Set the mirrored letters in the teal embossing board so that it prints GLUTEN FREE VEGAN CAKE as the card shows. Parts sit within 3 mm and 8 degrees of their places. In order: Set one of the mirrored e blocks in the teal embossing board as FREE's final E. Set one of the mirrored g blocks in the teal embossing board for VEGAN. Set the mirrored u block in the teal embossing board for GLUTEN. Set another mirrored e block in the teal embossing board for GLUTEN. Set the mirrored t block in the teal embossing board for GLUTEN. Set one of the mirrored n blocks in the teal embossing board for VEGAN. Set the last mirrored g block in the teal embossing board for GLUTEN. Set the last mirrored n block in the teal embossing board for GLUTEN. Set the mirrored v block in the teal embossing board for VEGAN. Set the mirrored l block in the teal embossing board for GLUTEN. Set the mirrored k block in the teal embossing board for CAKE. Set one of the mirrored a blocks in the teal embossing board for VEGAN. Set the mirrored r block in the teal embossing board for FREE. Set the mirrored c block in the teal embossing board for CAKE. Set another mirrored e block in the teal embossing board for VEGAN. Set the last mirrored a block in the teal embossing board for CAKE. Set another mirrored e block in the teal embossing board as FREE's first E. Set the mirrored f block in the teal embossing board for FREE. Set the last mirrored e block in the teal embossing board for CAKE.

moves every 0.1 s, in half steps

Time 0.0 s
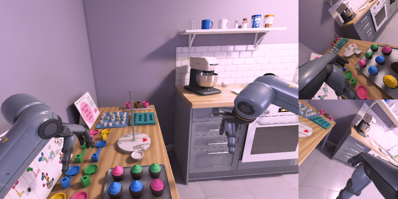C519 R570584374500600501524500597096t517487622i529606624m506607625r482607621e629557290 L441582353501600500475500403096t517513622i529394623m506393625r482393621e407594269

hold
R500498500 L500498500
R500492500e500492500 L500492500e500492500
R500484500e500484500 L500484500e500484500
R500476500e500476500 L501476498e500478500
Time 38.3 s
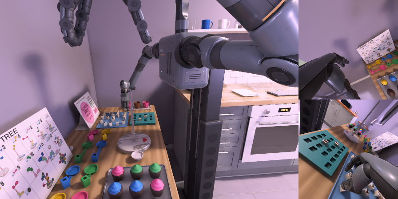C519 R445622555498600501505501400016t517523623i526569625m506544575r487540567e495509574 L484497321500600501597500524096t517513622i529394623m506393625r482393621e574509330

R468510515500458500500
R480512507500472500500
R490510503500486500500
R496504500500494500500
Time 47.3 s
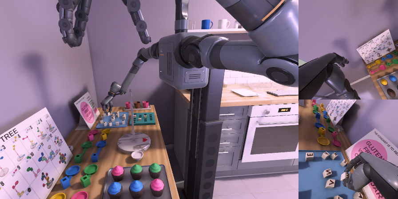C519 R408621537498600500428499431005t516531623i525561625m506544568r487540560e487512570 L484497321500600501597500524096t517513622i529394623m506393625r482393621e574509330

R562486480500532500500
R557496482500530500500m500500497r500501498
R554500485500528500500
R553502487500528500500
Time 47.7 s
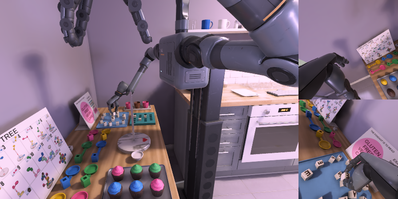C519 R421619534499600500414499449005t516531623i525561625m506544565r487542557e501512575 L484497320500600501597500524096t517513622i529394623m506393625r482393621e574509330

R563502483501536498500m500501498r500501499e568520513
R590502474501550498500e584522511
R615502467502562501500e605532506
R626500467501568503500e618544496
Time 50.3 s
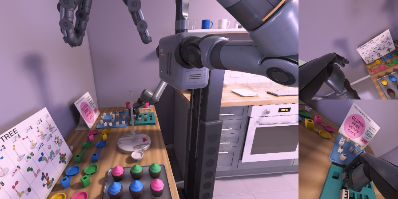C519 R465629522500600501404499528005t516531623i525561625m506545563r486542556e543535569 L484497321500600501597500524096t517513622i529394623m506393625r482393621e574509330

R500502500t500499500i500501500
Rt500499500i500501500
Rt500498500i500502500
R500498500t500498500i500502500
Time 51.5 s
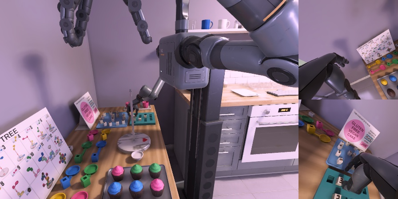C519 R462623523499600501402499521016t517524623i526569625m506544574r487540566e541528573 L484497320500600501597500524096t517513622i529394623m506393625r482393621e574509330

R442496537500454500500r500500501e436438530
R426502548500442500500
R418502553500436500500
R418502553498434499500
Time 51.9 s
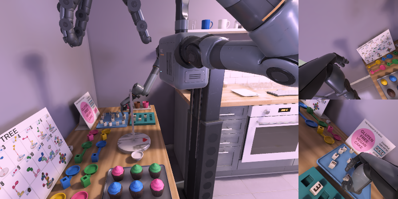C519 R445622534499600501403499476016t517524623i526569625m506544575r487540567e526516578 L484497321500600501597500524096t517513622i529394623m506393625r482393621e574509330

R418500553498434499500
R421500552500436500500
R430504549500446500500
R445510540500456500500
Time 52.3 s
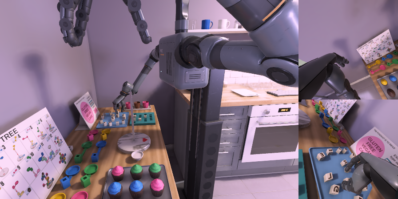C519 R429623545499600501422499437016t517524623i526569625m506544575r487540567e511515577 L484497321500600501597500524096t517513622i529394623m506393625r482393621e574509330

R463514526500470500500
R479512515500482500500
R491508505
R497502501
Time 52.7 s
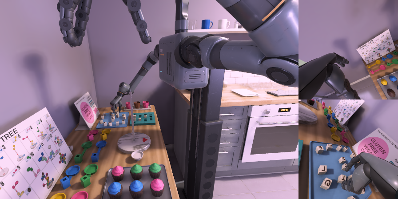C519 R425625547499600500431499428016t517524623i526569625m506544575r487540567e505519575 L484497321500600501597500524096t517513622i529394623m506393625r482393621e574509330

hold
hold
R500514500t500502500i500497500
R499526502t500504500i499495500
R500526500t500504500
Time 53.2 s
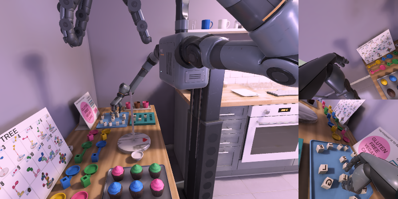C519 R425628548499600500430499428013t517525623i525567625m506544575r487540567e505522575 L484497321500600501597500524096t517513622i529394623m506393625r482393621e574509330

R500520500t500504500i500495500
R500512500t500503500i500495500
R500504500t500503500i500495500
Rt500499500i500499500
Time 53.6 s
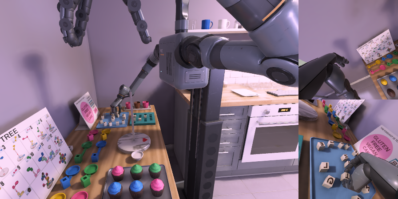C519 R425631548499600500430499428008t517528623i525562625m506544575r487540567e505524574 L484497321500600501597500524096t517513622i529394623m506393625r482393621e574509330

Rt501504499i500495498m500500499r500500499
R500498500t501509498i499491497m500500497r500500497
R500494500t501512497i499489496
R500484500m500500497r500500497
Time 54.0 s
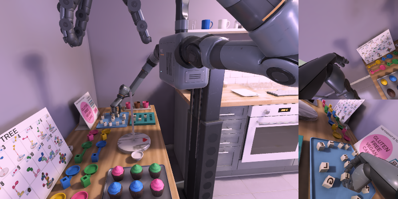C519 R425630548499600501430500428006t516529623i525560625m506544572r487540564e505524574 L484497321500600501597500524096t517513622i529394623m506393625r482393621e574509330

R500474500t502512497i499489496m500500497r500500497
R501464498m500500497r500500497
R505460498500496500500m500500497r500500497
R510464496498484499500m500500497r500500497
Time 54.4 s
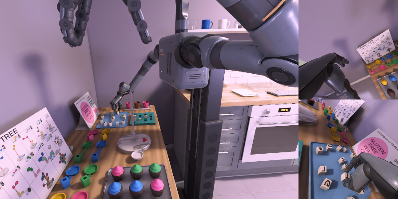C519 R425623547498600501431499428005t516530623i525560625m506544569r487540561e505517576 L484497321500600501597500524096t517513622i529394623m506393625r482393621e574509330

R519474490498468499500
R530484484500452500500t503511497m500500497r500501497
R538494481500440500500
R542500481500434500500
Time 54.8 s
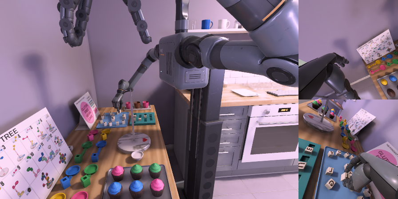C519 R431619544498600500458499409005t516530623i525560625m506544565r487541557e504514576 L484497321500600501597500524096t517513622i529394623m506393625r482393621e574509330

R542500481499434497500m500501498r500501499
R542500481499434497500
R542500481501434498500
R543500479501434498500
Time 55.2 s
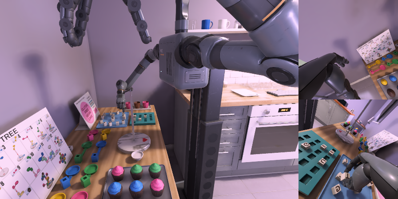C519 R440619540499600500506500400006t516530623i525560625m506545563r487542557e500515575 L484497321500600501597500524096t517513622i529394623m506393625r482393621e574509330

R543500479501434498500
R543500479500434500500
R542500481500434500500
R544500481501434498500
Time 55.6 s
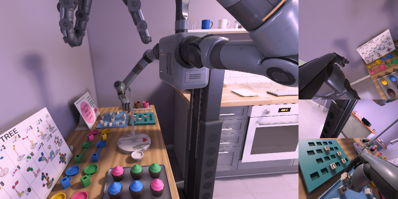C519 R449619535498600500552501415006t516530623i525560625m506545563r487542557e497516574 L484497321500600501597500524096t517513622i529394623m506393625r482393621e574509330

R545500480501434498500
R543500479501434498500
R542500481501434498500
R535502484500444500500
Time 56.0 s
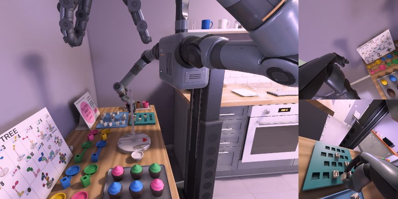C519 R459619531499600500586501449006t516530623i525560625m506545563r487542557e493516572 L484497321500600501597500524096t517513622i529394623m506393625r482393621e574509330

R527506487500458500500
R519512490501472498500
R511518494501484498500
R505524498500494500500
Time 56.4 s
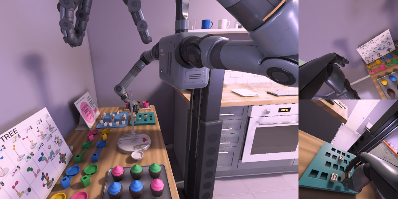C519 R463621529499600500595501470006t516530623i525560625m506545563r487542557e491519571 L484497320500600501597500524096t517513622i529394623m506393625r482393621e574509330

R501526498500498500500
R500518500
hold
hold
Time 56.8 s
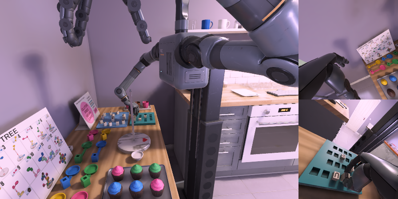C519 R463626529499600500596501471006t516530623i525560625m506545563r487542557e491522570 L484497321500600501597500524096t517513622i529394623m506393625r482393621e574509330

hold
R500502500
R501506498
R503510499
R500510500t504511497r500501500
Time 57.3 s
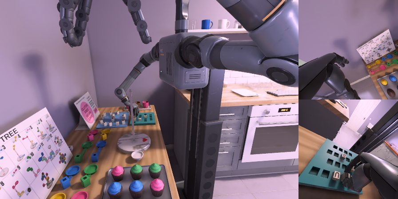C519 R463627528499600500596501471006t516530623i525560625m506545563r487542557e491523570 L484497321500600501597500524096t517513622i529394623m506393625r482393621e574509330

R500510500
R500510500
R500508500
hold
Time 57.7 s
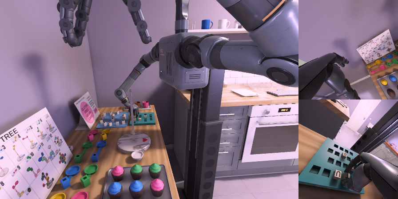C519 R463629528499600500596500471006t517530623i525560625m506545563r486543556e491524569 L484497321500600501597500524096t517513622i529394623m506393625r482393621e574509330

hold
hold
R502502501t501506499i499494499
Rt499500500i500499500
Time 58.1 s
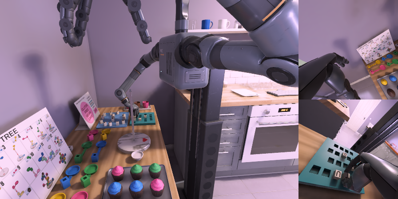C519 R463629528499600500596501471007t517529623i525561625m506545563r486543557e491524569 L484497321500600501597500524096t517513622i529394623m506393625r482393621e574509330

R500502500t500499500i500501500
R500502500t500498500i500502500
Rt501498500i500502500
R500498500t501498500i500503500
R500496500t501495500i501506500m500499504r500498504
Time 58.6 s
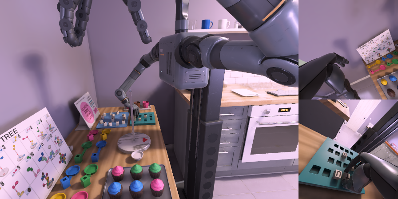C519 R463629528499600500596501471011t517526623i525563625m506545563r486543557e491525569 L484497321500600501597500524096t517513622i529394623m506393625r482393621e574509330

R500492500t500496500m500500506r500497506
R500486500t500498500m500500506r500498507
R500478500i500502500m500500506r500499506
R496472500m500500505r500500504
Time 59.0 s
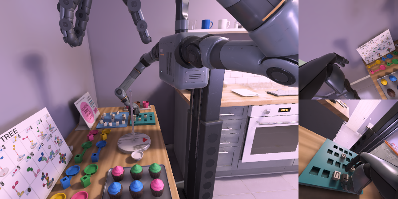C519 R463626528499600500596501471017t517523623i525568625m506544570r487540564e491522570 L484497321500600501597500524096t517513622i529394623m506393625r482393621e574509330

R489472500m500499504
R468478498500498500500m500500503r500500501
R442488498500496500500r500500501
R414498499500492500500
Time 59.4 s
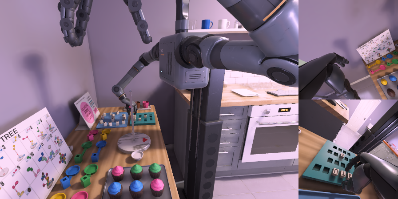C519 R459622528499600500596501472016t517523623i526569625m506544574r487540566e489522569 L484497321500600501597500524096t517513622i529394623m506393625r482393621e574509330

R392504499500490500500
R382502497500490500500
R384502498500490500500
R399506498500490500500
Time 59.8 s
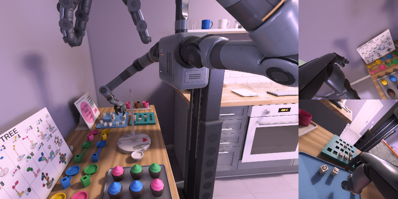C519 R433622528500600499598500480017t517523623i526569625m506544575r487540567e476531558 L484497321500600501597500524096t517513622i529394623m506393625r482393621e574509330

R419512497502492501500
R445514497501494503500
R466514499501496503500
R487510501
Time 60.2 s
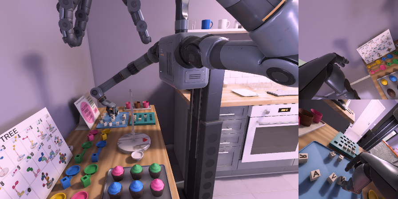C519 R421624527500600499599500484017t517523623i526569625m506544575r487540567e467535547 L484497320500600501597500524096t517513622i529394623m506393625r482393621e574509330

hold
hold
hold
R500514500500498500500t500505500i500494500
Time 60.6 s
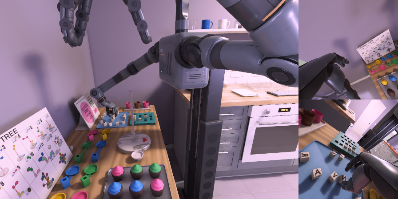C519 R420625527499600499599501485017t517523623i526569625m506544575r487540567e467535546 L484497321500600501597500524096t517513622i529394623m506393625r482393621e574509330

R500526500
R500526500500498500500i500494500
R500520500t500504500i500494500
R500512500i500494500
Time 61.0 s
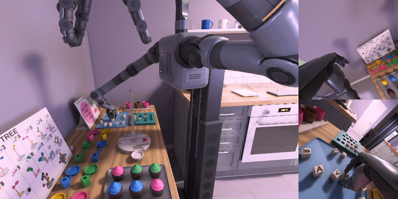C519 R420629527500600499599500486009t517528623i525563625m506544575r487540567e466538543 L484497321500600501597500524096t517513622i529394623m506393625r482393621e574509330

R500506500t500501500i500498499
Rt500503499i499495498m500500499
R500500500t501508498i499491497m500500497r500500497
R500496500t501512497i499488496
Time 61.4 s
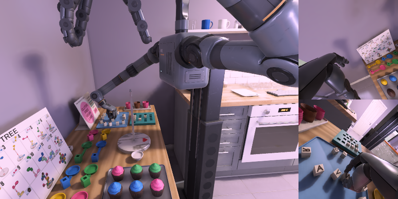C519 R420630527499600499599500486007t516529623i525560625m506544574r487540566e466538543 L484497321500600501597500524096t517513622i529394623m506393625r482393621e574509330

R500492500m500500497r500500497
R500484500t502513497i499489496m500500497r500500497
R502474501m500500497r500500497
R504464502t503512497m500500497r500500497
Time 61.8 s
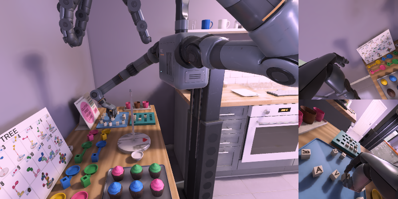C519 R419628527499600499599501486006t515529623i525559625m506544570r487540562e466536545 L484497321500600501597500524096t517513622i529394623m506393625r482393621e574509330

R509460499
R530464495500502500500m500500497r500500497
R555474492500504500500
R584486489500506500500
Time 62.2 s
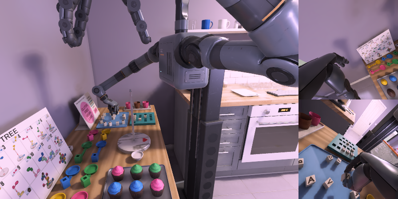C519 R426620527499600500599501485006t515530623i525560625m506544567r487540559e471531554 L484497320500600501597500524096t517513622i529394623m506393625r482393621e574509330

R606496485498506499500t504512497m500500497r500501498
R615500482498508499500
R615500482499508497500
R615500482499508497500m500501499r500502499
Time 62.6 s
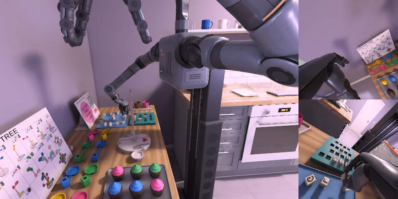C519 R449620523499600500598501480006t516529623i525560625m506544564r487541557e483525565 L484497321500600501597500524096t517513622i529394623m506393625r482393621e574509330

R615500482498508499500
R617500483498508499500
R615500484499508497500
R597502485499506497500
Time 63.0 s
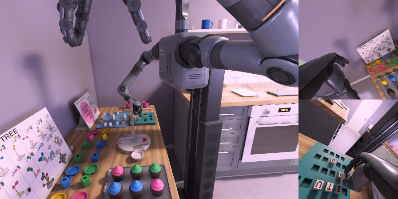C519 R474620519499600500597501474006t516529623i525560625m506545563r486543556e493517572 L484497321500600501597500524096t517513622i529394623m506393625r482393621e574509330

R574504489498504499500
R548510494500504500500
R528518496
R512526498
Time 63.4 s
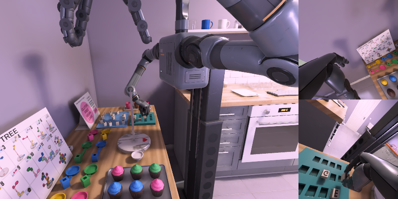C519 R485621518499600500596501472006t516529623i525560625m506545563r486543556e496516573 L484497321500600501597500524096t517513622i529394623m506393625r482393621e574509330

R504528500
R500518500
hold
hold
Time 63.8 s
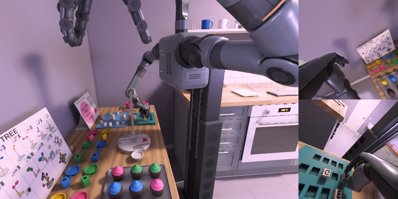C519 R486626518499600500596501471006t516529623i525560625m506545563r486543556e496519573 L484497321500600501597500524096t517513622i529394623m506393625r482393621e574509330

hold
R500502500
R503506499500498500500
R503508499500496500500
R502510501
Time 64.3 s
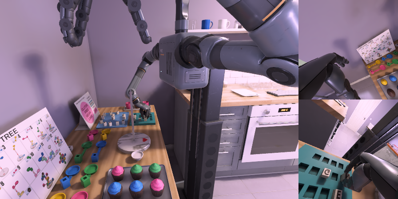C519 R486627517499600500596501472006t516529623i525560625m506545563r486543556e496520573 L484497321500600501597500524096t517513622i529394623m506393625r482393621e574509330

R500510500
R500510500
R500510500
hold
